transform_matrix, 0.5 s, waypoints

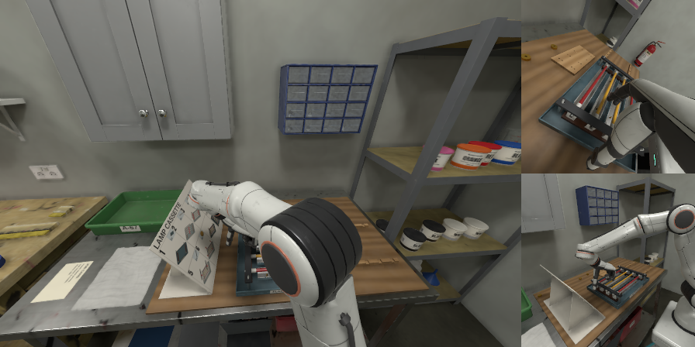R 536 158 105, 3 0 -100, 0 -100 0, 136, tips 22 -14 176, 34 146 178, 9 148 178, -14 57 94, -30 56 85. Base. Head -5 28. Camera 33 150 680, 88 -7 -46, -8 -100 0
matrix: 1.000 0.001 0.032 0.536 0.001 -1.000 -0.003 0.158 0.032 0.003 -0.999 0.105; gripper: 0.136; thumb: 0.022 -0.014 0.176; index: 0.034 0.146 0.178; middle: 0.009 0.148 0.178; ring: -0.014 0.057 0.094; little: -0.030 0.056 0.085
base: 0.000 0.000 0.000
head: -0.082 0.482

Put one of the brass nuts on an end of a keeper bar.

matrix: 0.944 0.327 0.031 0.578 0.327 -0.945 0.005 0.145 0.031 0.005 -1.000 0.132; gripper: 0.092; thumb: 0.022 0.014 0.177; index: 0.034 0.121 0.178; middle: 0.009 0.125 0.178; ring: -0.014 0.057 0.093; little: -0.030 0.056 0.084
